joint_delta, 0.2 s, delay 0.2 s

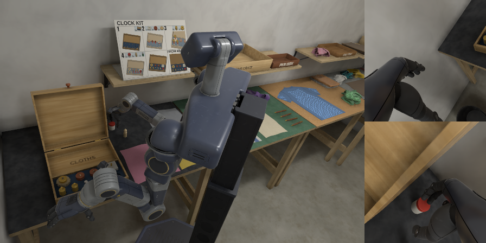R joints 4 23 -1 84 -10 -71 17, 572 -255 67, -1 1 -100, 94 -34 -1, 53, tips 15 13 124, 24 81 125, 6 81 126, -10 40 66, -22 39 60. L joints 2 8 50 136 11 -108 -22, 309 381 195, 1 0 -100, -91 -42 0, 96, tips 15 12 123, 21 -106 124, 4 -106 125, -13 -107 122, -28 -104 102. Torso joints 615. Base. Camera -90 742 996, 21 -78 -59, -92 -36 15

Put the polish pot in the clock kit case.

R515547507424508537484499t500500500i500500500m500500500r500500500l500500500 L500500500500500500500500 B500500500
